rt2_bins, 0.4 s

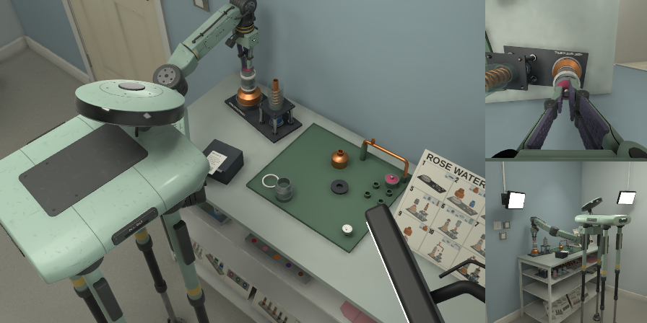R 755 309 201, 0 0 -100, -1 100 0, 9. Base. Camera -257 -909 1442, 41 53 -75, 74 -67 -7

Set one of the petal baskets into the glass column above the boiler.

0 128 128 121 128 128 128 255 128 128 128
